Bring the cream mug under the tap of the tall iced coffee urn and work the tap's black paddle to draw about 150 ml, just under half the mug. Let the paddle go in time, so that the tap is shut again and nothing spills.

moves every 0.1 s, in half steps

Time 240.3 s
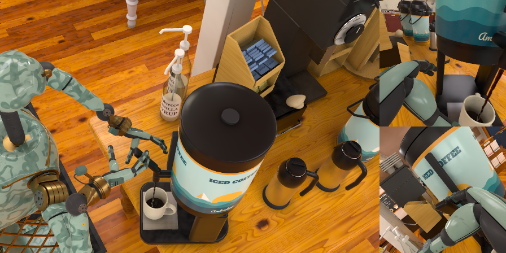C555 R493760404512509599599500488080t513489603i517588604m504589605e464805338 L507807426527567431407500464080t513525594i518396595m503396596e424758466

hold
hold
hold
Rm500500501
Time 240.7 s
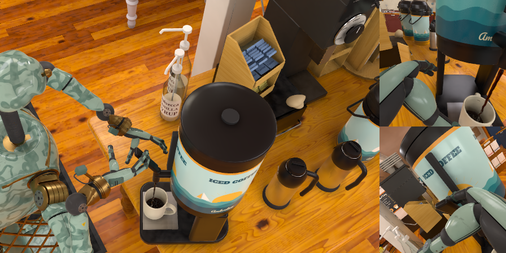C555 R493760404511509599599500489080t513489603i518588604m504590605e464805338 L507808426527567431407500464080t513525594i518396595m503396596e424758466

Ri500499500
hold
Ri500497500m500499500
Ri500496501
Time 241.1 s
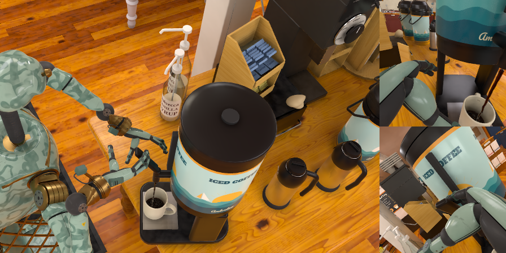C555 R493760404511509599599500489080t513489603i518587604m504591605e464805338 L507807426527567431407500464080t513525594i518396595m503396596e424758466

Ri500494502
Ri500494502
Ri500493502
Ri500493502
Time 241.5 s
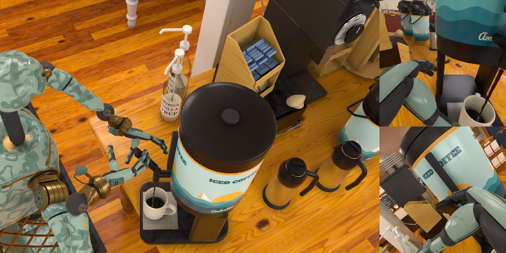C555 R493760404511509599599500489080t513489603i518584605m504590605e464805338 L507808426527567431407500464080t513525594i518396595m503396596e424758466

Ri499493502
hold
Ri499494501
hold
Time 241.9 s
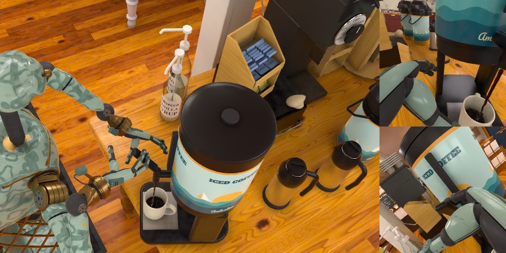C555 R493760403511509599599500488080t513489603i517581606m504590605e464805338 L507807426527567431407500464080t513525594i518396595m503396596e424758466

Ri500496500
Ri500498500
hold
Ri500497501
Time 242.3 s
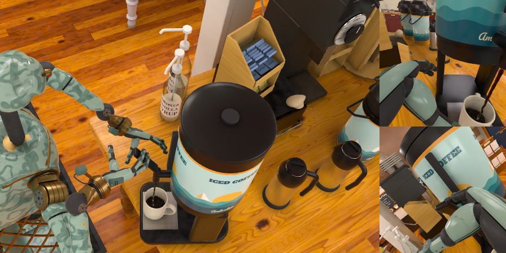C555 R493760404511509599599500489080t513489603i517580606m504590605e464805338 L507807426527567431407500464080t513525594i518396595m503396596e424758466

Ri500496501
Ri500496501
Ri500497500
hold
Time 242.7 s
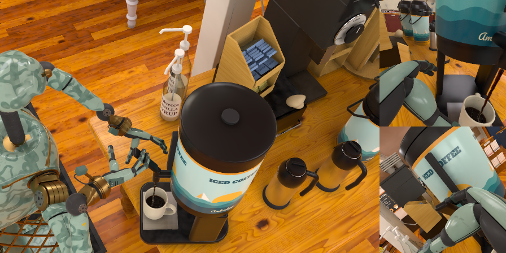C555 R493760404511509599599500489080t513489603i518579606m504590605e464805338 L507808426527567431407500464080t513525594i518396595m503396596e424758466

hold
Ri499498501
hold
hold
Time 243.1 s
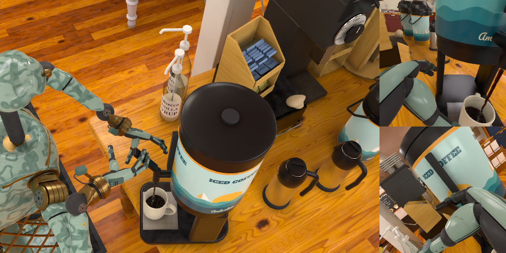C555 R493760404511509599599500489080t513489603i517581606m504590605e464805338 L507807426527567431407500464080t513525594i518396595m503396596e424758466

hold
R510494503
R530486504i500497500
R544486502i500498500
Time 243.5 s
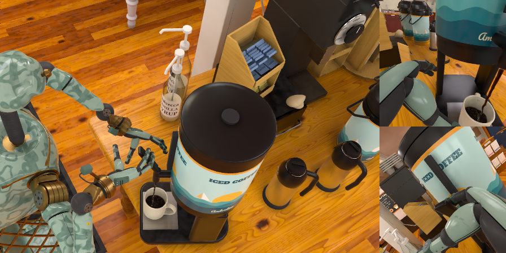C555 R497758404511509599599500489080t513489603i517579606m504590605e464804338 L507807426527567431407500464080t513525594i518396595m503396596e424758466

R549490497
R540496488
R524500475
R509500455
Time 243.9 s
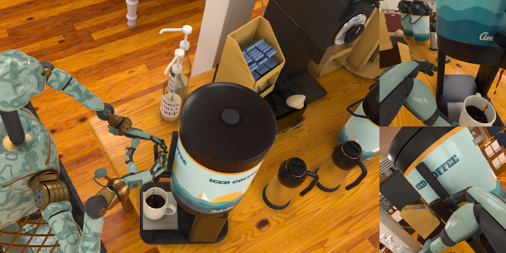C555 R505757401511509599599500489080t513489603i517579606m504590605e465803339 L507808427527567431407500464080t513525594i518396595m503396596e424758466

R497500437
R489500426
R484500417i500506499
R481500422i501509498
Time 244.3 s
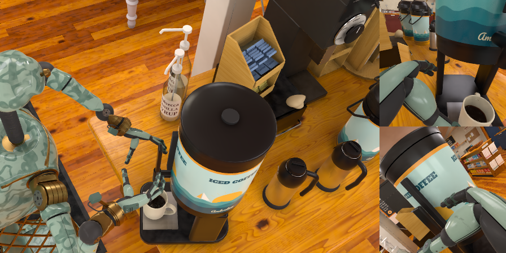C555 R503757383511508599599500489080t513489603i517582606m504590605e462807337 L507807426527567431407500464080t513525594i518396595m503396596e424758466

R479500436i501509498
R483500461 L495502503
Ri500503499
hold
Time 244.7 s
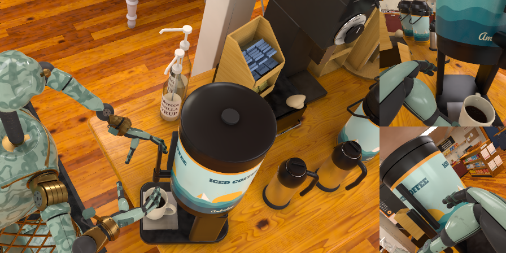C555 R501757375511509599599500489080t513489603i518588604m504590605e462808337 L507807426527567431407500464080t513525594i518396595m503396596e424758466

R495498503
hold
hold
hold
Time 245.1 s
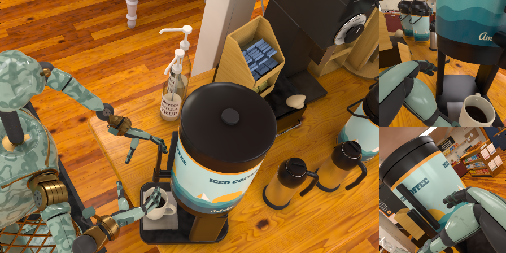C555 R501757376512509599599500488080t513489603i518589604m504590605e462808337 L507807426527567431407500464080t513525594i518396595m503396596e424758466

hold
hold
hold
hold
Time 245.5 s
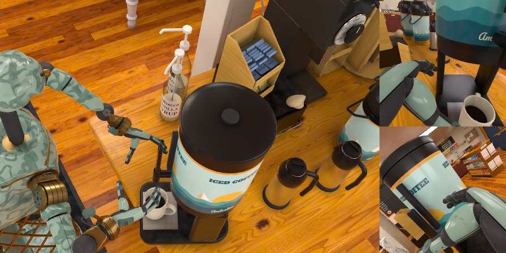C555 R501757376512509599599500488080t513489603i518589604m504590605e462808337 L507807426527567431407500464080t513525594i518396595m503396596e424758466

hold
hold
hold
hold
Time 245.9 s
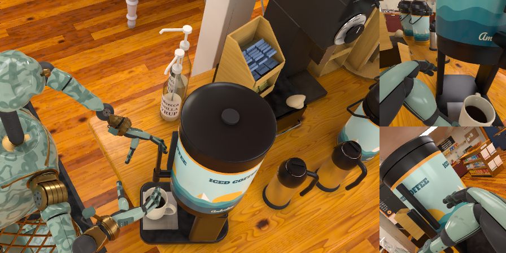C555 R501757376512509599599500488080t513489603i518589604m504590605e462808337 L507807426527567431407500464080t513525594i518396595m503396596e424758466

hold
hold
hold
hold
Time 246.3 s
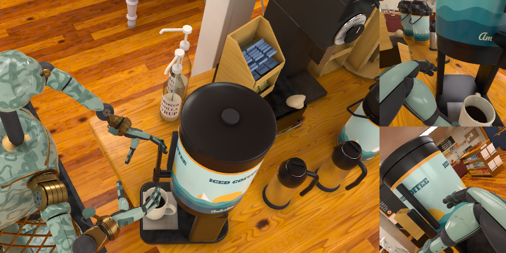C555 R501757375512509599599500488080t513489603i518589604m504590605e462808337 L507807426527567431407500464080t513525594i518396595m503396596e424758466

done
